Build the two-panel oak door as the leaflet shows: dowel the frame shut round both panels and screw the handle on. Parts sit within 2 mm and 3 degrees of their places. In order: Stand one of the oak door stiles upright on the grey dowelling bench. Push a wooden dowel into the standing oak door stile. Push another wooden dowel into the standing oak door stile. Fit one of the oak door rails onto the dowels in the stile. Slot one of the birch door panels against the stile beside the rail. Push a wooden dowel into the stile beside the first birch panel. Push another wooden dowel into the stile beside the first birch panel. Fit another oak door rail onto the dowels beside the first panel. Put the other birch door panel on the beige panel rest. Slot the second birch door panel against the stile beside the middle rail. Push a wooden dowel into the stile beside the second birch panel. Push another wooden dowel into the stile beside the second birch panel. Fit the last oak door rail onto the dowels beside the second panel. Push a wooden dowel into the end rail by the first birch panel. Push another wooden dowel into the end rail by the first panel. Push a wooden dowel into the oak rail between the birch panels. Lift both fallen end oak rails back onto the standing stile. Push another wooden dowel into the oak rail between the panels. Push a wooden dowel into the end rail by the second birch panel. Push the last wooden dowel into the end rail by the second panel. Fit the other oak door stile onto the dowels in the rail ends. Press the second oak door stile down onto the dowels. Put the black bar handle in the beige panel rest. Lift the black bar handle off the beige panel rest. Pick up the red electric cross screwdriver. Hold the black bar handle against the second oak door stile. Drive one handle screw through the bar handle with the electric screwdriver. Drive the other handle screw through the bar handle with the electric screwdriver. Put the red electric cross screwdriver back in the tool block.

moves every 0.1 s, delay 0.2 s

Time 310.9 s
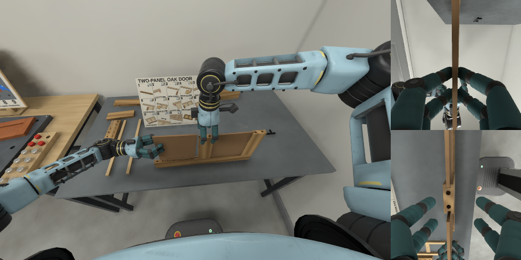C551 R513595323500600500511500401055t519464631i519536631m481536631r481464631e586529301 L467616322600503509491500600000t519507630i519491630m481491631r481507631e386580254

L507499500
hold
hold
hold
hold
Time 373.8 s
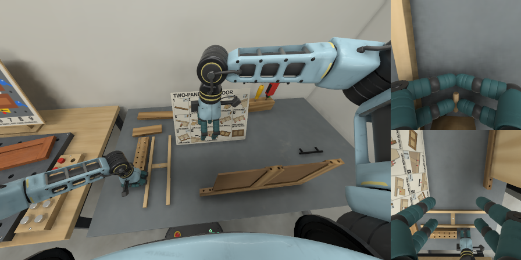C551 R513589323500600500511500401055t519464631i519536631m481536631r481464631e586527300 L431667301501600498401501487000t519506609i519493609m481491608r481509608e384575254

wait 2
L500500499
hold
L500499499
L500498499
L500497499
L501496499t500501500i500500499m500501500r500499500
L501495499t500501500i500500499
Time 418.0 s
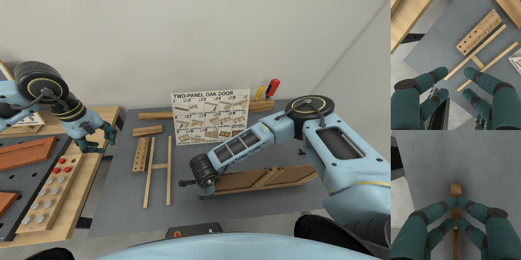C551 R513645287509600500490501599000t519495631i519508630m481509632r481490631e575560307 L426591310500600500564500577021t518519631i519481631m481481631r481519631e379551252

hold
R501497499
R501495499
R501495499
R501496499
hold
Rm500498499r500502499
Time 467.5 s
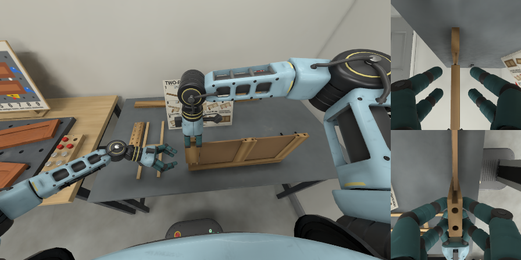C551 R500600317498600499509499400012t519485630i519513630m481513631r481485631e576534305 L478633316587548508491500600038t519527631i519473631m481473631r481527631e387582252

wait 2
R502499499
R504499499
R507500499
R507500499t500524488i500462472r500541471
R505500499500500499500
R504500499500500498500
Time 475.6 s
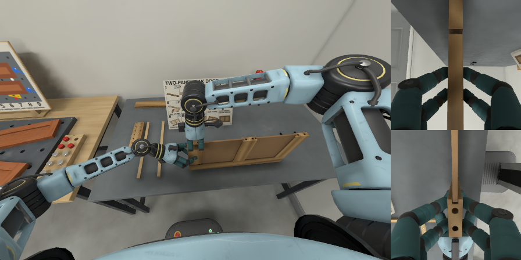C551 R502607319500600499510499400011t519485630i519513630m481513631r481485631e576537308 L499632319588547508491500600012t518514630i519485631m481486631r481514630e396588265

R501516502 L500517502
hold
hold
hold
R501510502 L500511502
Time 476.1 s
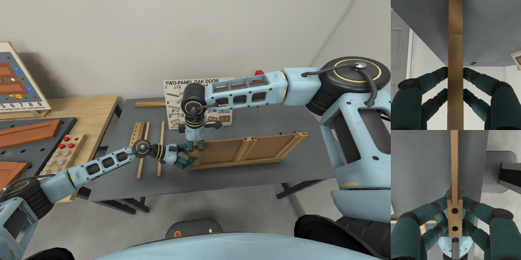C551 R502609320500600500510500400011t519485630i519513630m481513630r481485631e576538309 L499634320588547508491499600012t518513629i519485631m481486631r481514630e397589266

R501506501 L500507502
R501503501 L500503501
R501500500 L500500501
R501499499 L500499500
hold
R501500498500500500500
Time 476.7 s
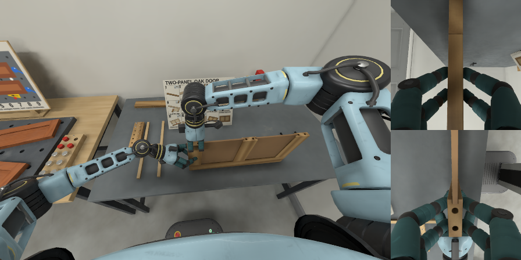C551 R502608318500600499510499400011t519485630i519513630m481513631r481485631e576537307 L499633318588547508491500600012t518513629i519485631m481485631r481514630e396588264

hold
R501500498
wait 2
Rt500520490i500470482m500469481r500532481 Lt500481490i500532481m500532481r500469482
Rt500507497i500489495m500488495r500512495 Lt500493497i500512495m500512495r500489495
Rt500499500i500501500m500501500r500499500 Lt500501500i500499500m500499500r500501500
Rt500497500i500503500m500503500r500497500 Lt500503500i500497500m500497500r500503500
Rt500496500i500505500m500505500r500496500 L500500500t500505500i500496500m500496500r500505500
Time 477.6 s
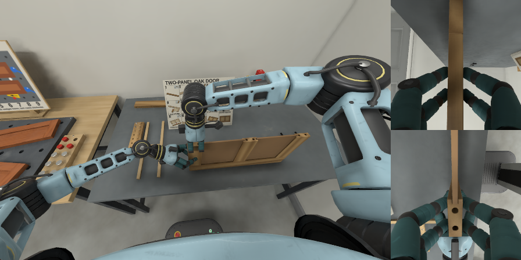C551 R502608317500600499510499400013t519484630i519513630m481513631r481484631e577537306 L499634317588548508491500600013t519514630i519485631m481485631r481514630e396587263

R501500499t500490500i500511500m500512500r500491500 Lt500511501i500490500m500490500r500511501
Rt500491501 Lt500508501r500509500
Rt500496501m500507500 Li500494500m500494500r500506500
Rr500498500 Lt500502501i500498500m500498500
Rt500501500
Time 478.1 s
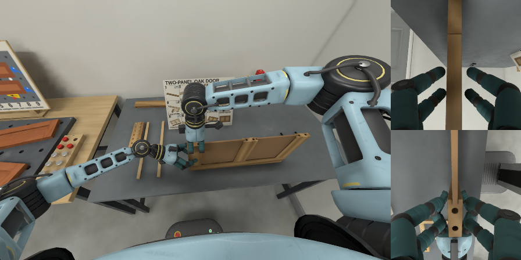C551 R503608317500600499510499400032t519475630i519523631m481524631r481476631e577537306 L499634318587548508491500600032t519524630i519476631m481476631r481523631e396587264

hold
Ri500500501
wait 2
R501498499 L498499499
R502486499 L485495497
R505473499500499500500 L470490496500500502500
R515468500500494500500 L462482495500500507500
R529470501500489500500 L462473495499500513500
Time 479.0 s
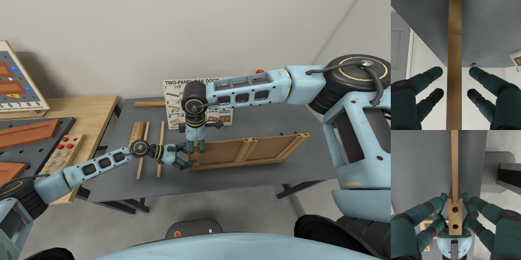C551 R503604317500600499510499401035t519474631i519526631m481526631r481474631e577535305 L495632317587548508490500600036t519526631i519474631m481474631r481525631e393586261

R548478504500482500500 L468462496498500521500
R564484506500477500500 L472456497496500528500e488454513
R575489507500473500500 L470459501496500532500e493456516
R579492507500471500500 L463469504496500533500
R580493507500470499500 L452485508497500529500
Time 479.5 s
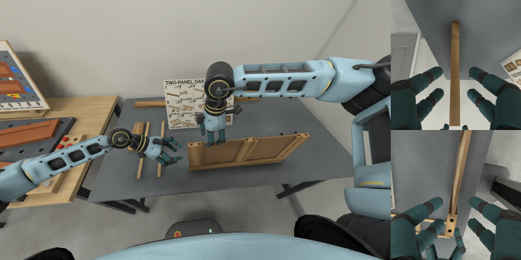C551 R520595319499600499531499405035t519474631i519526631m481526631r481474631e591534300 L482620316573569507490500600036t519526631i519474631m481474631r481526631e387573261

R580492507500470499500 L442499511497500525500
R579492507500470499500 L435510513498500522500
R575493506500472499500 L432515514498501521500
R554495504500480499500 L431518515498501520500
R530498501 L430519515497500520500
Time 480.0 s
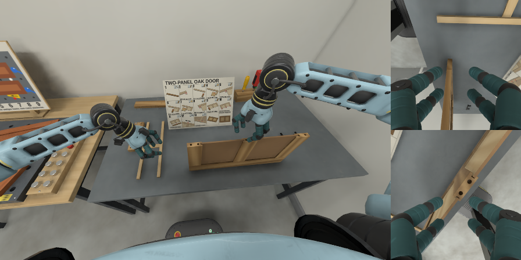C551 R552592322499600499568500427035t519474631i519526631m481526631r481474631e615540281 L459617320542591504490500600036t519526631i519474631m481474631r481526631e384562262

L429520515498500520500
L429520515498500520500
L429520514498500520500
L434518513498500520500
L453512509499500515500
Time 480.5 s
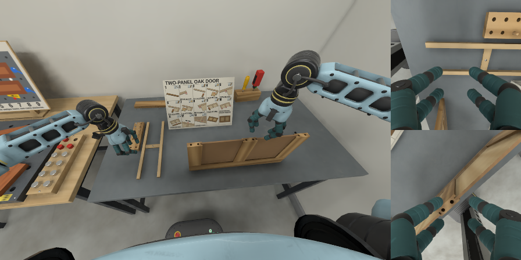C551 R563591323499600499577500436035t519474631i519526631m481526631r481474631e621543273 L429626327516599501491500600036t519526631i519474631m481474631r481526631e383561260

L475506504
L491502501
hold
R500499499
hold
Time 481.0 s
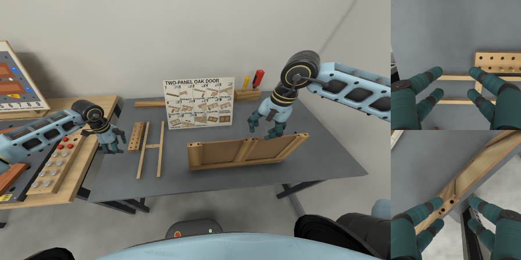C551 R563591323500600499577500436035t519474631i519526631m481526631r481474631e621543273 L414630330500600500491500600036t519526631i519474631m481474631r481526631e383561261

hold
hold
R499500499 L501499498
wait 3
B501500500
B507500500
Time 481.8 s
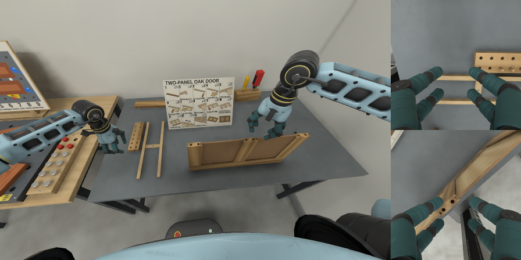C551 R563591323500600499577500436035t519474631i519526631m481526631r481474631e620543273 L414630330500600500491500600036t519526631i519474631m481474631r481526631e383561261

B518499500
R500500502 B531499499
B541499499
B546499499
B547498500
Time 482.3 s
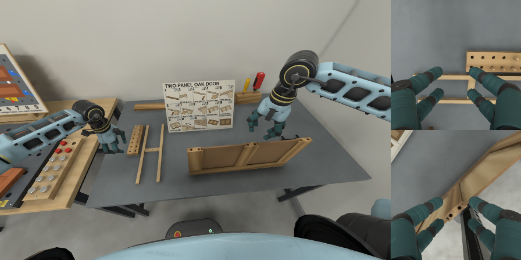C551 R563591324500600500577500436035t519474631i519526631m481526631r481474631e620543274 L414629331500600500491500600036t519526631i519474631m481474631r481526631e383561261

B544498499
B536499499
B525499499
B512500500
hold
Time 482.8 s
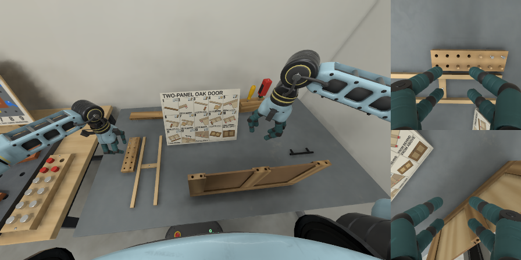C551 R563591323500600499577499436035t519474631i519526631m481526631r481474631e621542270 L414630329500600499491501600036t519526631i519474631m481474631r481526631e383561258

hold
hold
L500501501
hold
hold
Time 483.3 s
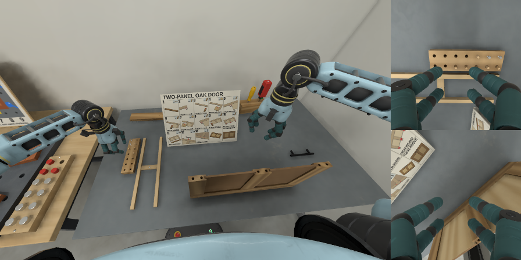C551 R563591323500600499577500436035t519474631i519526631m481526631r481474631e621543274 L414629330500600500491500600036t519526631i519474631m481474631r481526631e383561262

hold
hold
L500521498t500494500i500510500m500510500r500491501
L501543498i500511500m500511500r500490501
L501559498t500494500i500506500m500506500r500496501
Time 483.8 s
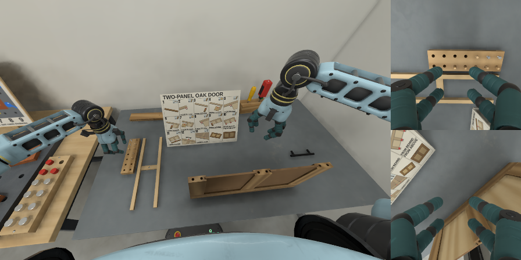C551 R563591323500600499577500436035t519474631i519526631m481526631r481474631e620543273 L414630330500600500491500600035t519526631i519474631m481474631r481525631e383561261

L500557498t500494500i500505500m500504500r500496500
L500540498t500495499i500506498m500506498r500494498
Lt500490496i500516494m500516494r500483494
Lt500499500i500501500m500501500r500499500
Li500496501
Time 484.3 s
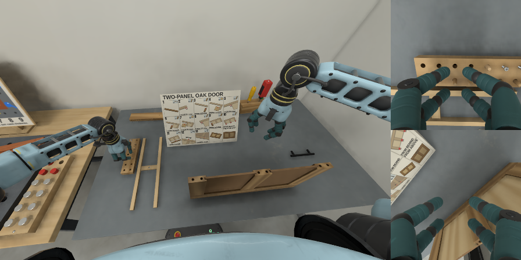C551 R563591323500600499577500436035t519474631i519526631m481526631r481474631e621543273 L414650330500600499491501600014t519516631i519486631m481485631r481515631e386568263

hold
Li500496501
L499506499
L499517499
L499521499m500499500
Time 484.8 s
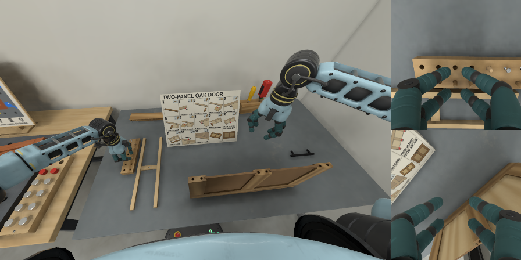C551 R563591323500600499577500436035t519474631i519526631m481526631r481474631e620543273 L414651330500600500491500600014t519516631i519485631m481485631r481515631e386569264

L499515499
hold
L500501499
hold
hold
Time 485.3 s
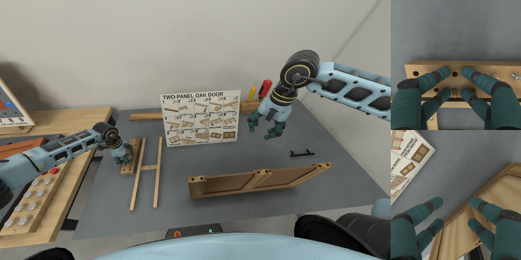C551 R563591323500600499577500436035t519474631i519526631m481526631r481474631e620543273 L414657330500600500491500600014t519516631i519485631m481485631r481515631e388571264

Lt500495500i500504500m500505500r500495500
hold
Lt500495500m500505500r500495500
Lt500495500i500504500m500505500r500495500
Lt500495500i500504500m500501500r500495500
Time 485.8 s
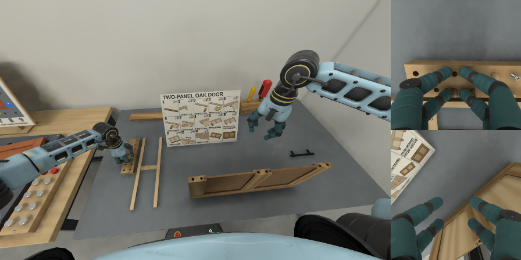C551 R563591323500600499577500436035t519474631i519526631m481526631r481474631e620543273 L414657330500600500491500600006t519511631i519488631m481488631r481511631e388571264

Lt500495500i500504501r500499500
Li500504500m500500499r500500499
Lt500497500i500505500
Lt500497498i500504498m500506498r500493498
Lt500494497i500508496m500511496r500488496
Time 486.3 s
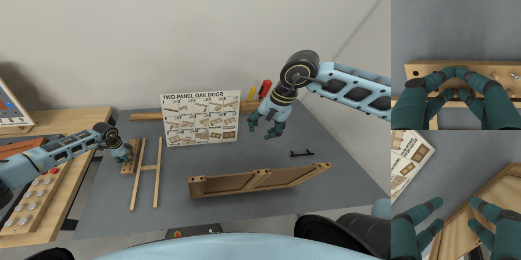C551 R563591323500600499577500436035t519474631i519526631m481526631r481474631e620543273 L414657330500600500491500600000t519506632i519492632m481488631r481511631e388571264

Li500509495m500512496r500488496
Lt500494497m500511496
hold
hold
Lr500489495
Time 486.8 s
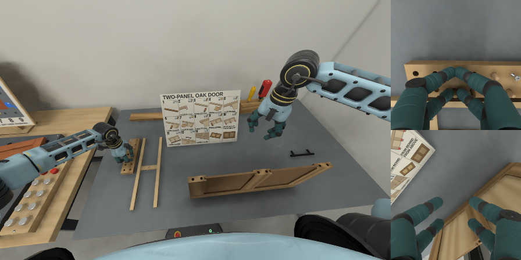C551 R563591323500600499577500436035t519474631i519526631m481526631r481474631e620543273 L414657330500600500491500600000t519505631i519493631m481490631r481509631e388571264

hold
hold
Lt500498499i500503498m500506498r500494498
hold
Lt500498499
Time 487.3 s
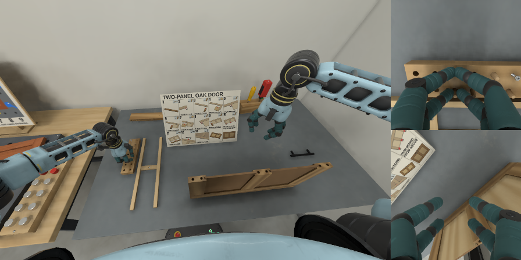C551 R563591323500600499577500436035t519474631i519526631m481526631r481474631e620543273 L414657330500600500491500600000t519505631i519493631m481490631r481509631e388571264

L500494499t500498499m500506498
L500486499i500503499
L500477499
L501471499
L517466498500499500500
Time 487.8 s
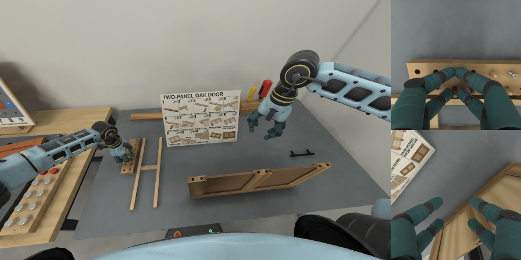C551 R563591323500600499577500436035t519474631i519526631m481526631r481474631e620543273 L414654330500600500491500600000t519505631i519492630m481489631r481509631e387570264

L537461495500497500500
L554458494500495500500
L562456493500494500500e509490518
L564456493500494500500
L565456492499494499500
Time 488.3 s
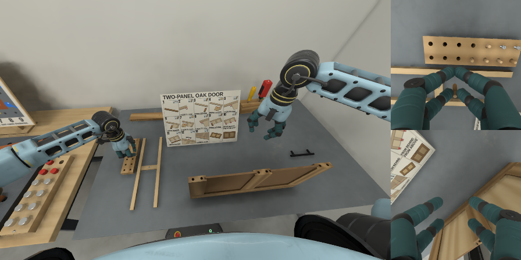C551 R563591323500600499577500436035t519474631i519526631m481526631r481474631e621543273 L426639329500600501487499599000t519505631i519492631m481489632r481509631e386566264

L564456492499494499500
L564455492499494500500
L564455492499494500500
L564456492499494500500
L564456492499494499500
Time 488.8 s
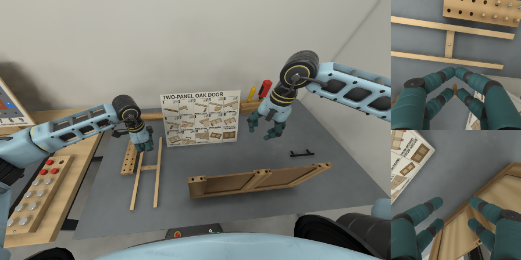C551 R563591323500600499577500436035t519474631i519526631m481526631r481474631e620543273 L453621326500600500478499598000t519505631i519492631m481489632r481509631e393563275

L563456492500494499500
L563456492500494499500
L563456491500494500500e548478528
L563456491500494500500e552474525
Re499499501 L563456492500494500500e554465520
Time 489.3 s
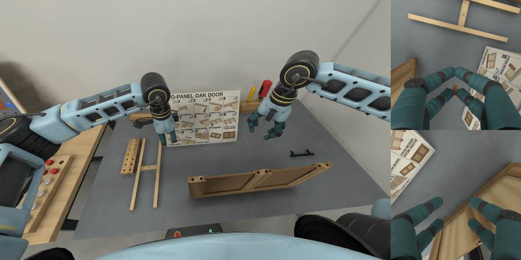C551 R563591323500600499577500436035t519474631i519526631m481526631r481474631e620543273 L482600322500600500469500595000t519505631i519492631m481489632r481509631e413556291

L563456492500494499500e557465515
L561457491500495499500e555459508
L545468493500496499500e543467503
L525481495
hold
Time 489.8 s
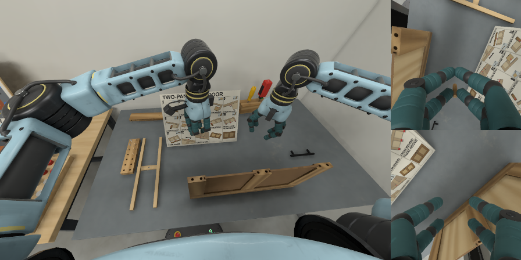C551 R563591323500600499577500436035t519474631i519526631m481526631r481474631e620542273 L506583319499600499462500592000t519505631i519492631m481489632r481509631e432544297

hold
hold
hold
hold
hold
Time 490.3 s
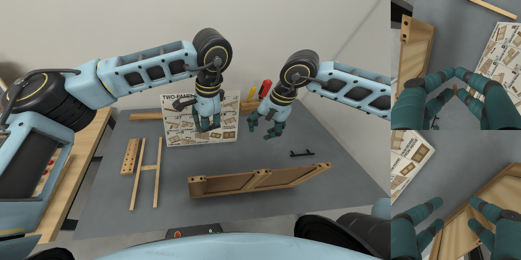C551 R563591323500600499577500436035t519474631i519526631m481526631r481474631e620542273 L510580319500600499460500592000t519505631i519492631m481489632r481509631e438539297

L499500499 B499496498
B498489493
B497479488
B495469482
B493460477
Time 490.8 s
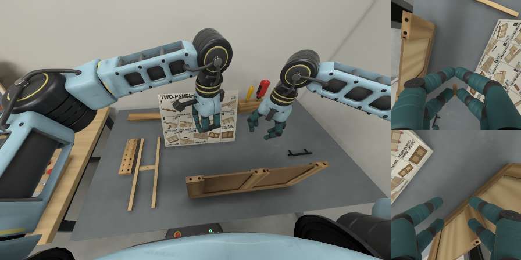C551 R563591323500600499577499436035t519474631i519526631m481526631r481474631e622542273 L511580319500600499460501592000t519505631i519492631m481489632r481509631e440539297

B491453473
B490448470
B489444468
B489442466
B489441465
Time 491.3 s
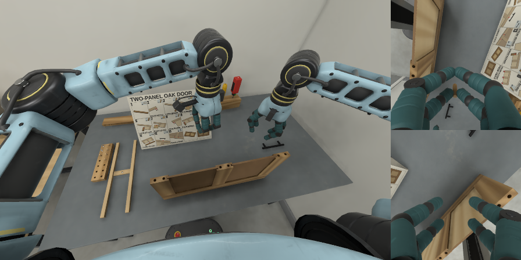C551 R563591323500600499577500436035t519474631i519526631m481526631r481474631e620542273 L510580319500600499460500592000t519505631i519492631m481489632r481509631e438539296

B489441466
B489444468
B490448470
B491454473
B493461477
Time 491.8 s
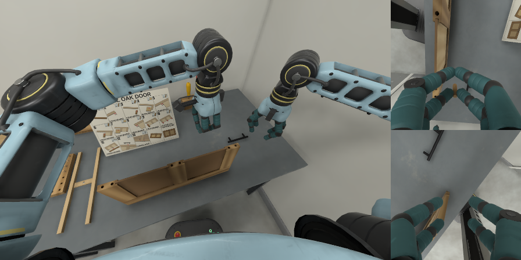C551 R562591323499600499577500436035t519474631i519526631m481526631r481474631e616542274 L510581319499600499460500592000t519505631i519492631m481489632r481509631e434539296

B495470482
B496479488
B498488494
hold
hold
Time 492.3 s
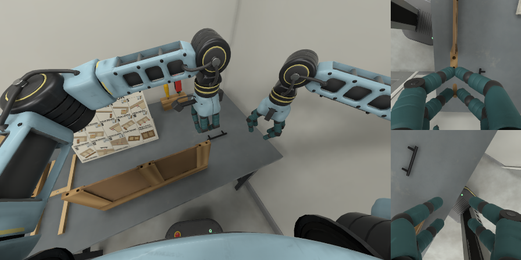C551 R562591323499600499577500436035t519474631i519526631m481526631r481474631e617542274 L509581319499600499460500592000t519505631i519492631m481489632r481509631e435539296

hold
hold
hold
hold
hold
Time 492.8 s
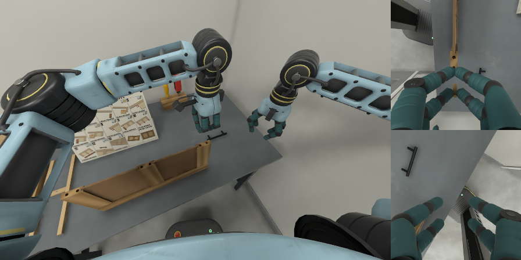C551 R563591323500600499577500436035t519474631i519526631m481526631r481474631e620542273 L510580319500600499460500592000t519505631i519492631m481489632r481509631e438539297

hold
hold
L505499486
L511499475500501500500
L511499476
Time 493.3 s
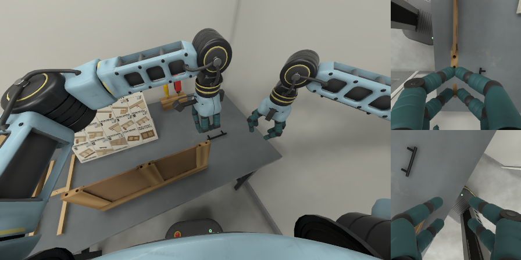C551 R563591323500600499577500436035t519474631i519526631m481526631r481474631e620542273 L510580319500600499460500592000t519505631i519492631m481489632r481509631e438539297

L506499485
hold
hold
hold
hold
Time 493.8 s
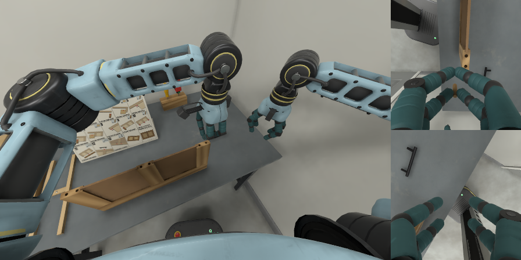C551 R563591323500600499577500436035t519474631i519526631m481526631r481474631e620542273 L513580312500600500461500592000t519505631i519492631m481489632r481509631e440538297

hold
hold
L498499498
hold
hold
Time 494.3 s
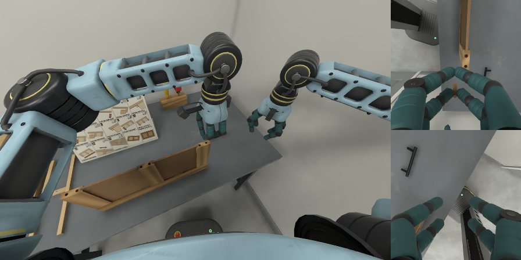C551 R563591323500600499577500436035t519474631i519526631m481526631r481474631e620542273 L513580312500600499461500592000t519505631i519492631m481489632r481509631e440538297

hold
hold
L495512504501500500500
L490524509502500500500
L487533512
L487533511502500500500
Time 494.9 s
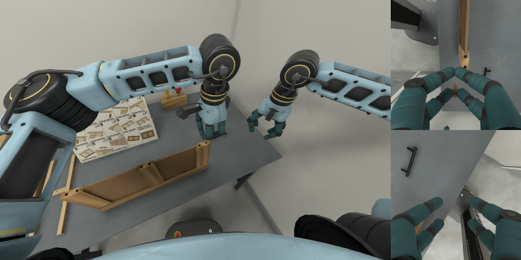C551 R563591323500600499577500436035t519474631i519526631m481526631r481474631e620542273 L512582313500600500461500592000t519505631i519492631m481489632r481509631e439539297

L490532507
L494528503
L497518501
hold
L499502499
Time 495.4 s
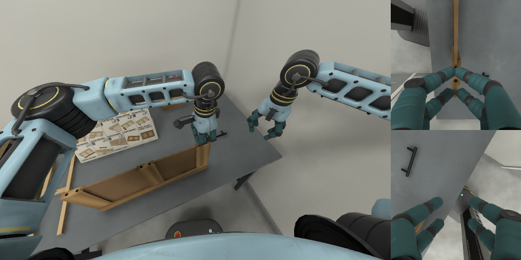C551 R563591323500600499577500436035t519474631i519526631m481526631r481474631e620542273 L509596317499600502461498592000t519505631i519492631m481489632r481509631e435545297

hold
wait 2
L499501499
L499502500
L499506500
L499508499
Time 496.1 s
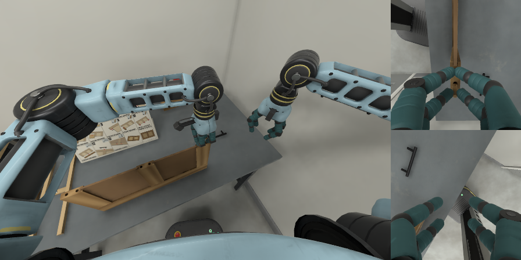C551 R563591323500600499577500436035t519474631i519526631m481526631r481474631e620542273 L509597317499600502461498592000t519505631i519492631m481489632r481509631e435546297

hold
L499503498
hold
hold
L499501499
hold
